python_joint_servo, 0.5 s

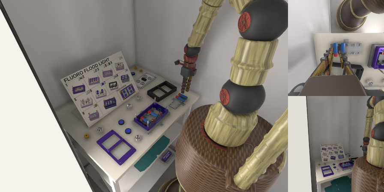R joints 60 11 43 103 0 23 137, 255 -387 77, 0 1 -100, 30 95 1, 22. Torso joints 336. Base. Camera 166 514 775, 29 -70 -66, -93 -38 0
arm.servo_j([1.047, 0.197, 0.753, 1.802, 0.006, 0.394, 2.391])
arm.gripper.move(0.022)
torso.move(0.336)
base.move(0.000, 0.000, 0.000)

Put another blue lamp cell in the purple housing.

arm.servo_j([1.049, 0.231, 0.771, 1.781, -0.021, 0.356, 2.449])
